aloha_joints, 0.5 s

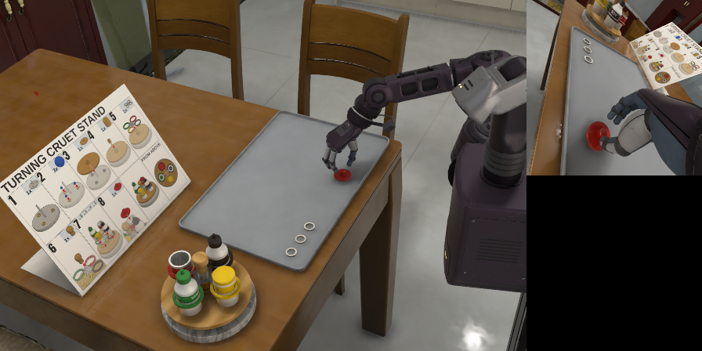R joints 103 102 -114 115 99 -46 -27, 365 -373 837, 1 0 -100, 83 55 1, 27, tips 13 20 104, 20 59 105, 5 60 105, -9 34 55, -18 33 50. Torso joints 570. Base. Camera 196 894 1901, 22 -73 -65, -97 -21 -9
[1.791, 1.781, -1.988, 2.006, 1.727, -0.802, -0.479, 0.34, 0.013, 0.020, 0.104, 0.020, 0.059, 0.105, 0.005, 0.060, 0.105, -0.009, 0.034, 0.055, -0.018, 0.033, 0.050, 0.570, 0.000, 0.000, 0.000]

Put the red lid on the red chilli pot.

[1.762, 1.770, -2.025, 1.987, 1.727, -0.744, -0.507, 0.34, 0.013, 0.019, 0.104, 0.020, 0.060, 0.105, 0.005, 0.060, 0.105, -0.009, 0.034, 0.055, -0.018, 0.033, 0.050, 0.570, 0.000, 0.000, 0.000]
